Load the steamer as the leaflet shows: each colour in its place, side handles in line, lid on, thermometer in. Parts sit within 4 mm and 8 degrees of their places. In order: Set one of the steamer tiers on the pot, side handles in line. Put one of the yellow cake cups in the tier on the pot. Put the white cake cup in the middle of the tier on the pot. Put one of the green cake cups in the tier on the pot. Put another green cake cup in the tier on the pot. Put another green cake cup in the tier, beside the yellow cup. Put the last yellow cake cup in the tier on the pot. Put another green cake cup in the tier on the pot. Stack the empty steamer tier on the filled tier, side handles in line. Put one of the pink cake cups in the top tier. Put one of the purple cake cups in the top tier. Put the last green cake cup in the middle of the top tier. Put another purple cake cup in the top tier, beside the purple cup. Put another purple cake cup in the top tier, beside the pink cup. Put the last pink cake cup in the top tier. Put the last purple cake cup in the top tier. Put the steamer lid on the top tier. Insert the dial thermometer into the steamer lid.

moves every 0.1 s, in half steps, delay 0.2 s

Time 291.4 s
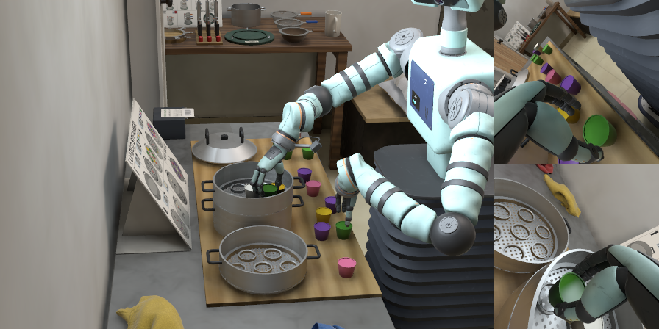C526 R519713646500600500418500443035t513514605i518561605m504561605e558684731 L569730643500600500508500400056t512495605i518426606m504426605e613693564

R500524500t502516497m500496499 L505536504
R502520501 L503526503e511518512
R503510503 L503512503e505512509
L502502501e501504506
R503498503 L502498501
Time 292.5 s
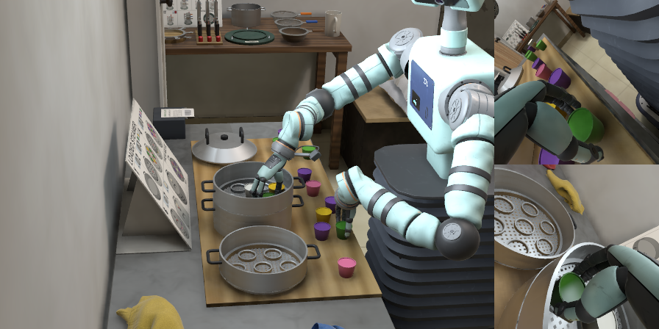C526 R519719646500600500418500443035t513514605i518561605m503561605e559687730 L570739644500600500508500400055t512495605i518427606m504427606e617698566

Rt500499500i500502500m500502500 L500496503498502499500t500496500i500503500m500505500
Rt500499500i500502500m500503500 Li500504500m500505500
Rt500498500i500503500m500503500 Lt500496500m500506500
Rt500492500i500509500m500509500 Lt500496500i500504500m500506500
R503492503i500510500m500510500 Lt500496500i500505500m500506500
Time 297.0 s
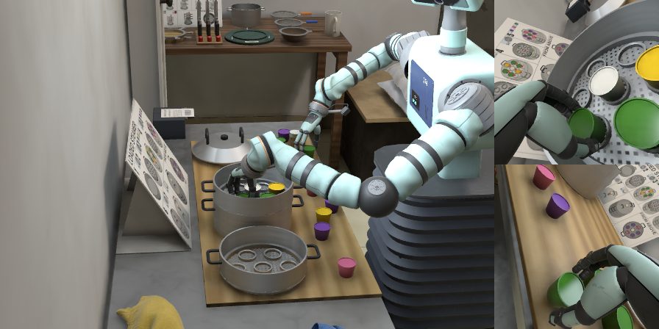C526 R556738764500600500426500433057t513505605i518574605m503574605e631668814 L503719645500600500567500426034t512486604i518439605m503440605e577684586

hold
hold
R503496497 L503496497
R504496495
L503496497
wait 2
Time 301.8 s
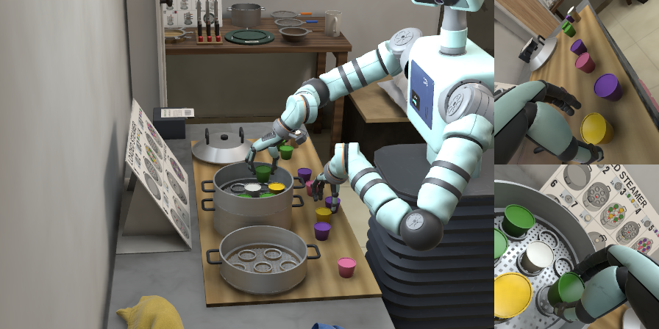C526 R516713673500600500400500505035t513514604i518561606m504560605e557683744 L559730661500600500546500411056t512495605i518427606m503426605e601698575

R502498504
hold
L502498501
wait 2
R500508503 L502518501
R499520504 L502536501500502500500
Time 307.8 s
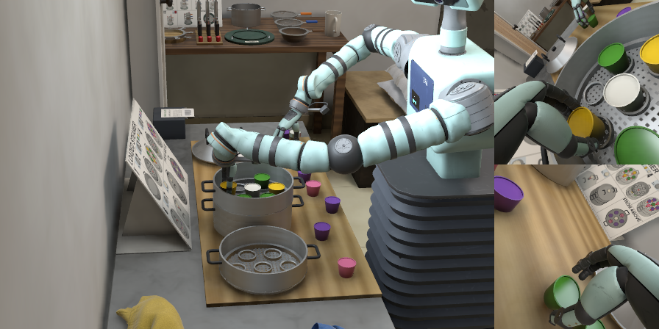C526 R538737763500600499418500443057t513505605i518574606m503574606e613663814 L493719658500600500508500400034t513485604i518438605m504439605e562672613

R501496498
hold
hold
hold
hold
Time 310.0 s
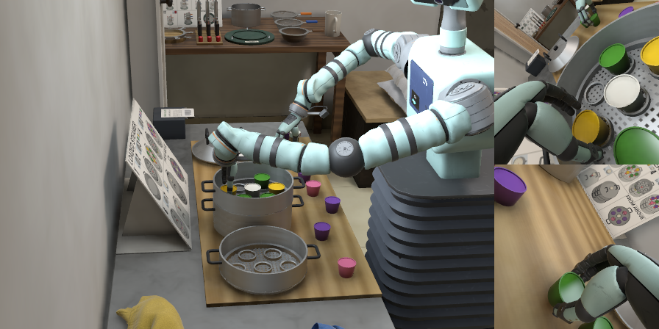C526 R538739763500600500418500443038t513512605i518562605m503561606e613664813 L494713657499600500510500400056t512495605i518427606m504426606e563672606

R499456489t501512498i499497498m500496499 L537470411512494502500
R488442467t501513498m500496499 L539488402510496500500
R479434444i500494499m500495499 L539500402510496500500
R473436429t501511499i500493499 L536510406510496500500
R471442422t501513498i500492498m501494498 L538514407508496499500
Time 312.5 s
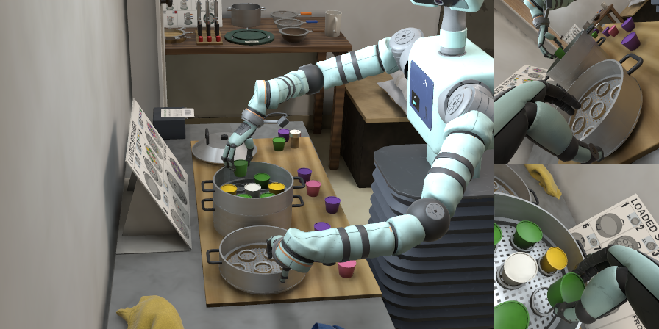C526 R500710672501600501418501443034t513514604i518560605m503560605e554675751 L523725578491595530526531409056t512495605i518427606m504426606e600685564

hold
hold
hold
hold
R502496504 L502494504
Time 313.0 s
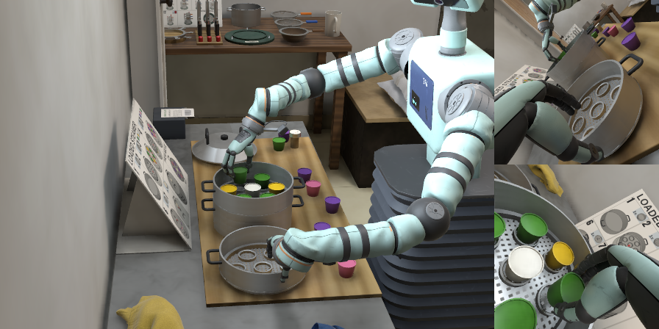C526 R500714672500600500418500443034t513514604i518560605m503560605e555677751 L523725578491595530526531409056t512495605i518427606m504426606e600685564

R502496507 L501494506
hold
hold
hold
R503496500506500508500 L503496503
R503498497511500515500
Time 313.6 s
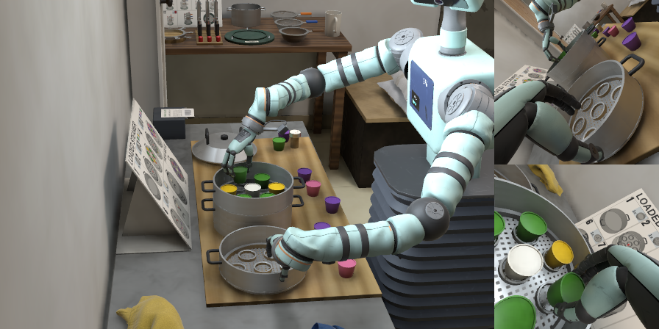C526 R500714673500600500418500443034t513514604i518560605m503560605e555677751 L523725579491595530526531409056t512495605i518427606m504426606e599685564

R504508498508500509500
R503518500
R503522503
R502518504
R503510503
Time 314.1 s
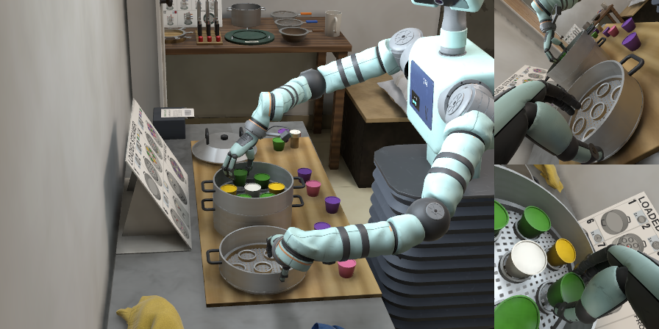C526 R500717672494600506418498443034t513514604i518560605m503560605e555679750 L523725579491595530526531409056t512495605i518427606m504426606e600685564

R502502501
hold
hold
Rt500512498i499493499m500495499
R503496503500498500500t500504500i500498500m500498500
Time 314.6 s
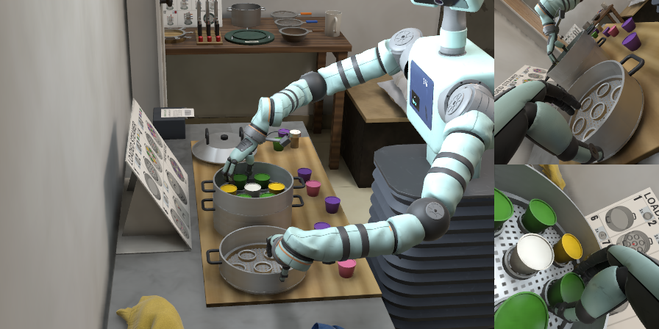C526 R500719672494600506418498443034t513514604i518560605m503560605e556680749 L523725579491595530526531409056t512495605i518427606m504426606e600685564

Rt500499500i500501500m500501500
Rt500499500i500501500m500501500
Rt500498500i500502500m500502500
Rt500498500i500502500m500502500
Rt500495500i500506500m500507500
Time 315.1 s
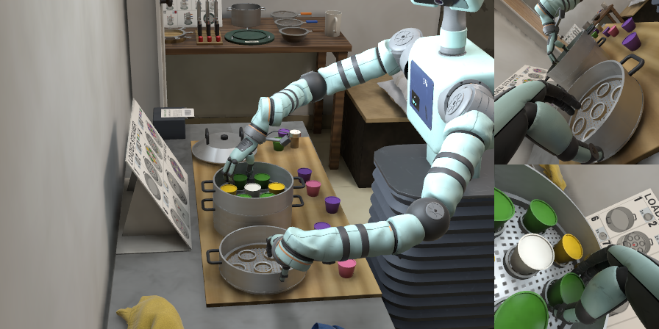C526 R500719672494600506418498442038t513512605i518562605m503562605e556680750 L523725579491595530526531409056t512495605i518427606m504426606e600685564

R502494501t500492500i500510500m500511500
R503474500499498502500t500495500
R508452496497498503500
R524440473492496506500i500502500
R542436449488496508500
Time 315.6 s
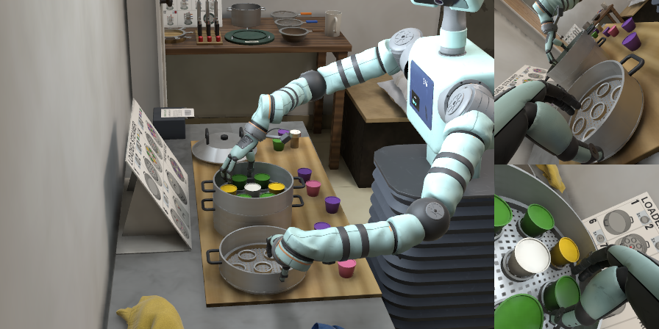C526 R501714671493600505419497442056t513505605i518573605m503573605e555678750 L523725579491595530526531409056t512495605i518427606m504426606e600685564

R556446432489496507500
R562460422489496507500
R563472417489496507500
R565482418492496506500
R565494418492496506500
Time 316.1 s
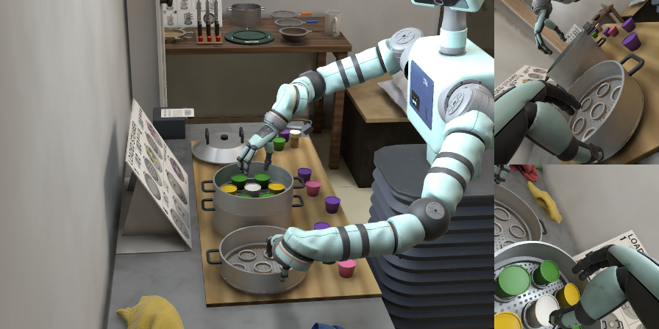C526 R514702652486599494422485439056t513505605i518573605m503573605e554678740 L523725579491595530526531409056t512495605i518427606m504426606e600685564

R565506418491496505500
R563524420489494507500
R557542428491494508500e525524448
R547564443491496508500e528530463
R536580460489496507500e530538476
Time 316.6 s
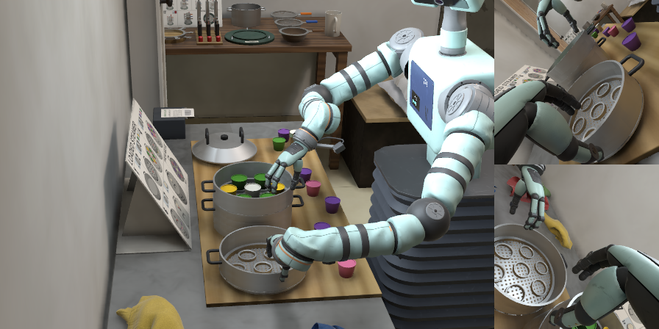C526 R529705630481597487425477438056t513505605i518573605m503573605e557682726 L523725579491595530526531409056t512495605i518427606m504426606e600685564

R523576478491496505500e526534490
R511562493e518526500
R504534501496498502500e509514502
hold
R500500503
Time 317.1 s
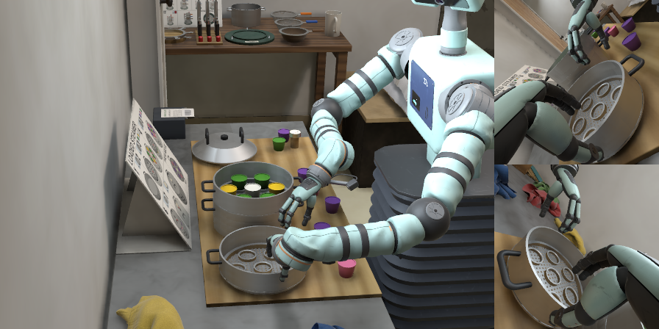C526 R536724622476595480428469437056t513505605i518573605m503573605e564691720 L523725579491595530526531409056t512495605i518427606m504426606e599685565

hold
R503500503t500503500i500497500m501497500 L503500503t500498500i500502500m500503500
R502514504t500508500i500492500m501492500 L503514503t500492500i500507500m500508500
R500530503501500498500t500512500i500488500m500488500 L500528503t500489500i500511500m500512500
R500536503t500511500i500488500m500488500 L500534503t500489500i500511500m500512500
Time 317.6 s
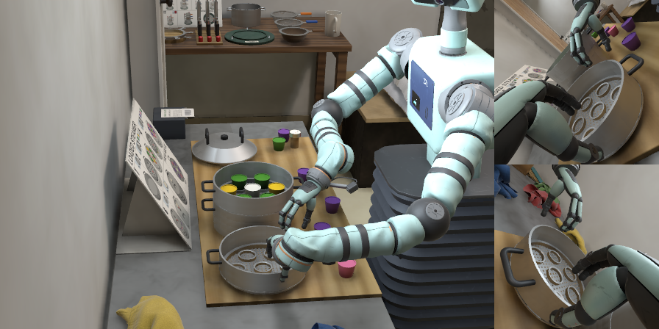C526 R536726622476595480429469437051t513507605i518570605m504570605e565691721 L523726579491595530526531409052t512493605i518429606m504429606e599685565

R500536503t500509500i500495500m500495500 L502534504t500490500i500505500m500506500
R500532503t500503500i500496500m500496500 L503530503t500497500i500505500m500504500
R503524503t500503500 L503524503t500496500
R503512503t500503499i500496499m500497499 L503512503t500497499i500505499m500503499
Rt500502500i500499500m500499500 Lt500498500i500501500m500501500
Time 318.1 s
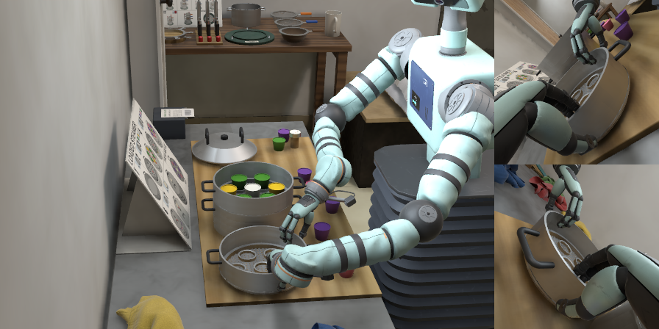C526 R535736622477595480428470437028t513518605i518559605m503559606e567694720 L523736579491595530526532409029t512482605i518440606m504440606e597688569

hold
Ri500501500
Rt500502500i500497500m500497500 Lt500498500i500503500m500503500
Rt500505500i500495500m500495500 L502496501t500494500i500506500m500506500
R502498501497500500500t500505500m500495500 L500496500498500499500i500506500
Rt500505500i500495500m500495500 Lt500495500i500506500m500506500
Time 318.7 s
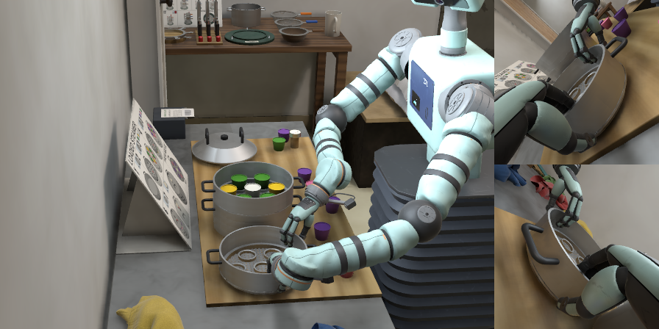C526 R535737622477595480428470437023t513521605i518557605m503557605e567695720 L523737579491595530526531409024t512479605i517443606m504443606e597688569

Rt499505500i500495500m500494500 Lt500495500i500506500m500506500
Rt499505500i500495500m500494500 Lt500495500i500506500m500506500
Rt500505500i500495500m500494500 Lt500495500i500507500m500506500
Rt500505500i500494500m500494500 Lt500495500i500507500m500506500
Rt500505500i500494500m500494500 Lt500494499m500501499
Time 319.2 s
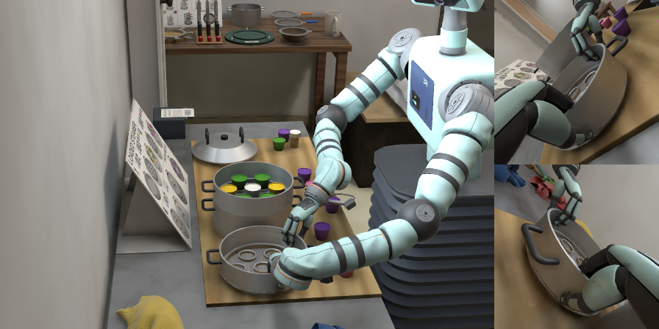C526 R535737622477595479428469437006t513529605i518548606m503547606e568695720 L523737579492595530526531409005t513470605i518453606m504452606e596688569

Rt500505500i500495500m500499499 Lt500494500i500502499
Rt500506498i499495498m500496498 Lt501492497i499509497m500504498
Rt502518492i498486493m501492495 Lt502480491i498517493m500509497
Rt504528485i498479489m501488494 Lt504470483i498525488m500512495
Rt504530483i498478488m501486493 Lt505467481i496524487m501511494
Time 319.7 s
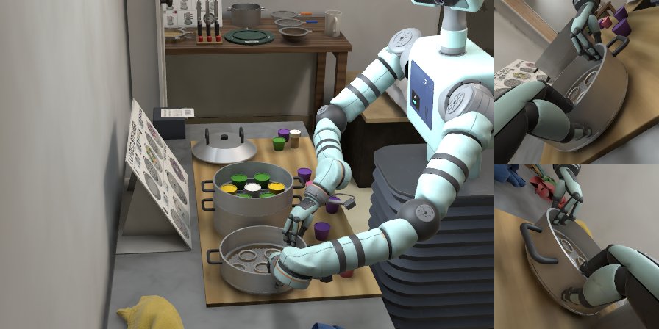C526 R535737622477595479428469437000t513534605i518545606m503546606e568695720 L523737579492595529527530408000t513468605i519455606m503456605e596688569

Li495520489
L503496500502500501500i497520489
Ri498478488
Rm502487492
R503492503 L502492501
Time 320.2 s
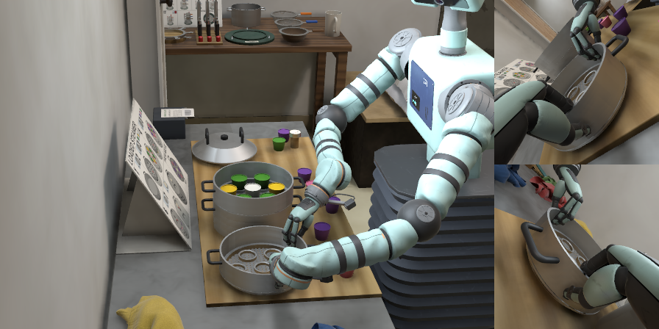C526 R535737622477595479428469437000t512535604i518544605m502545606e568695720 L523737579492595529527530408000t513466604i518457606m506456605e596688569

R503480503e493490496 L502480501
R502464501e488484498 L504464501
R502446501e486482499 L504446501
R503432503e484480497 L504432501t505469482m498512493
R503420503e483476496 L503416500
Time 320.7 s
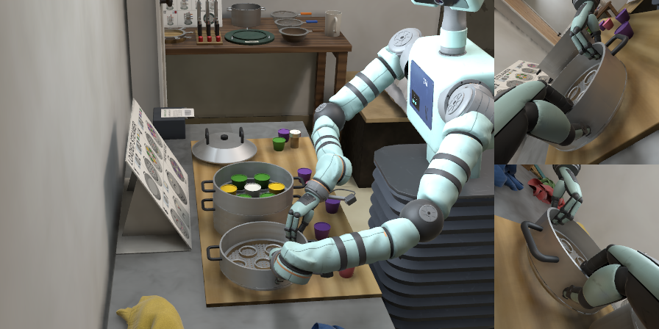C526 R535730621477595479428469437000t513535604i518544605m507545606e566692720 L523730579492595529527530408000t513467604i518457606m507456605e598686566

R502410501e482470493 L503406500
R502406501m497486492e482468490 L502404501
R502406507e481468492 L502406504
R498416527e480476512 L500414526
R496428551e480484533 L496428551
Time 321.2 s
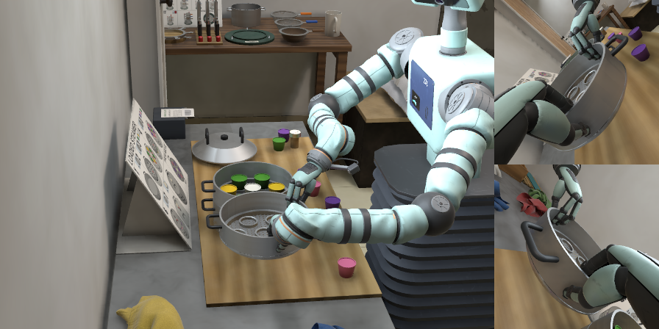C526 R535707621477595479428469437000t513536604i518545605m504545606e561685719 L523707579492595529527530408000t512466604i518457606m502456605e600677560

R493448575e483492556 L493446572
R491466586e487498569 L491462586
R492478592e490502578 L492476592
R491486593 L492484592
R491492593 L490492590
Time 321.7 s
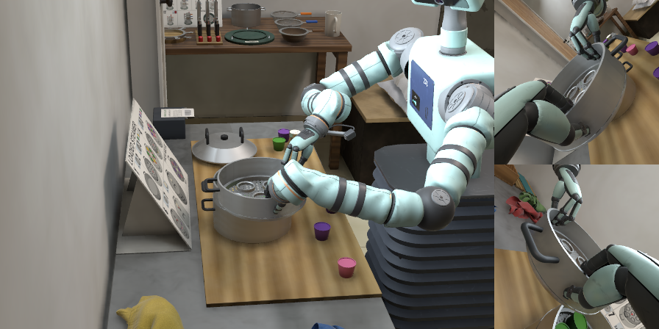C526 R534695641477595479429469437000t513535604i518544605m503545606e557683736 L521695598492596528527530408000t512466604i518457606m502456605e599676560

R492498592 L490496590
R492502592 L492500592
R492504592 L492502589
R494508580 L492504579
R494508567 L495508566
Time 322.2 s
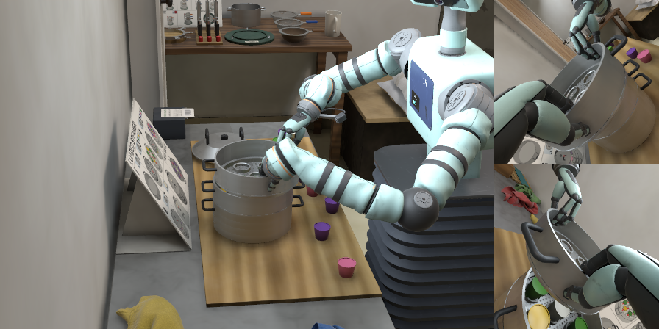C526 R531695665477595479429469437000t513536604i518545605m503545606e560684760 L518695623492595529527530408000t512466604i518457606m502456605e592680567

R496508549 L496508549
R499508533 L497508532
R500506516 L499504514
Lt506470483m503513492
hold
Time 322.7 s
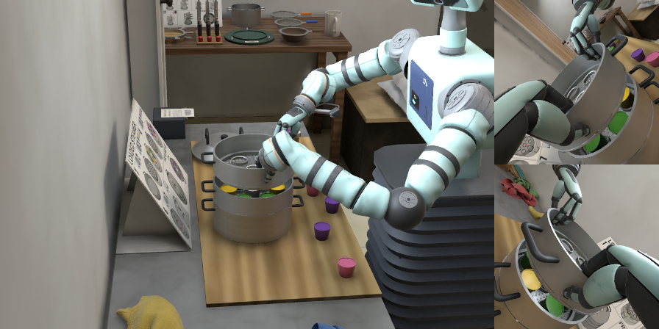C526 R530698677477595479428469437000t513535604i518544605m503545606e566684772 L517698634492595529527530408000t512466604i518457606m502456605e588683572

hold
R502496501 L503510500
R500498503 L502522501499498502500
R500512503 L502516501
R502524501 L501506498
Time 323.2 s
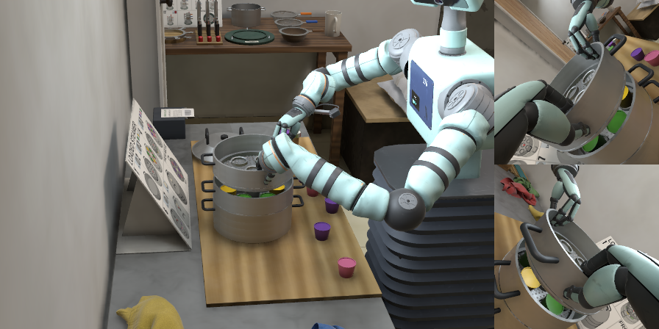C526 R529698677477595479428469437000t512535604i518544605m503545606e566684772 L517701635492595529527530408000t512466604i518457606m502456605e589685572

R504524501 L501510498
R504522501 L500516500
R502518501t505527485 L501516498
R502512501499500502500 L501510498
L501504498m502514491
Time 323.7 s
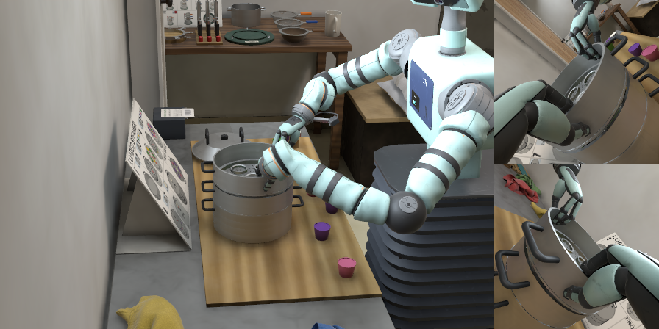C526 R529705677477595479428469437000t513535604i518544605m503545606e569688773 L517705635492596528527529408000t512466604i518457606m502456605e590687573

hold
hold
R502498501500498500500t503521489i498483491m501489494 L502498501500498500500t505477489i498516493m500511494
R503498503t501508497i499494498m500496498 Lt501492497i499506498m500504498
Rt500499500i500501500m500501500 L502498501500498500500t499500500i499500500m499500500
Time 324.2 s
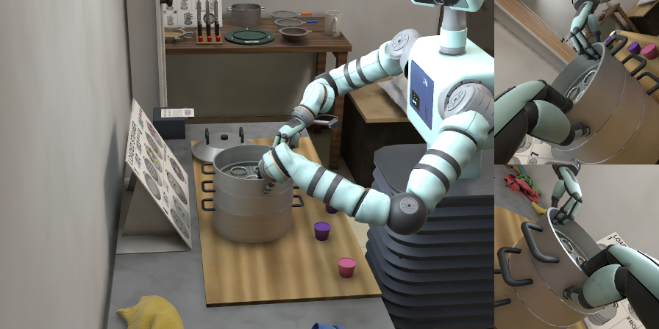C526 R529706677477595478429469437000t513535604i518544605m503545606e569688773 L517706635491596528528529408000t512466604i518457606m505456605e590687573

Rt500499500i500501500m500501500 Lt499501500i499499500m497499500
Rt500498500i500501500m500501500 Lt500501500i500499500m499498500
R502494501t500498500i500501499m500502499 L502494501t500502499i500498499m499498499
R503476500t500494500i500505499m500506499e489482501 L502474501t500505499i500491500m499494499
R503456500500498500500t500489500i500512499m501511498 L503452503t501512500i500486500m499489500
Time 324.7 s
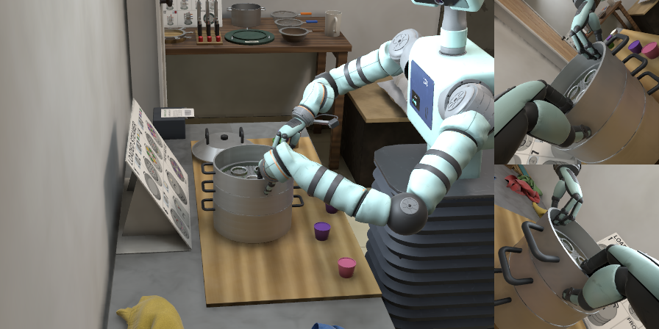C526 R530706678477595478429469437003t513533604i518547606m503548607e569688773 L517705635491596528529529409003t512469604i518455606m504454605e590687573

R506444505504490498500t500484500i500516499m501513499 L516438506494492498500t501515500i500484499m500486500
R511442512507482495500t500481500i500517500m500515500 L535434511488482493500t501517500i500484499m500485500
R525460523511474493500t500481500i500517500m500517500 L564450516486476491500t500517500i500483499m500484500
R539486537514470493500m500512500 L589474521486476491500t500512500i500488500m500487500e533472460
R550508549514468493500t500493500 L600498523486476491500e538486466
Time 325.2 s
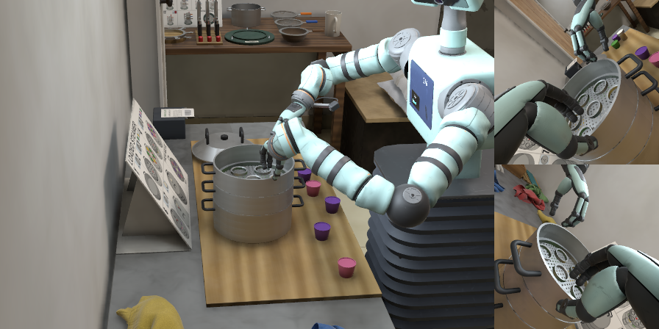C526 R532694680483597481437474427043t513512604i518568605m503567605e564676777 L525692636492598519540521411042t513489604i518433605m503435605e591677566

R558528555514468493500 L600522523486478491500
R560546557514470493500 L589546521489480491500m500498500
R556560554515470491500 L573566518489482491500
R549570548515470491500 L557582513489484491500
R542578540514472493500 L539590509491486492500
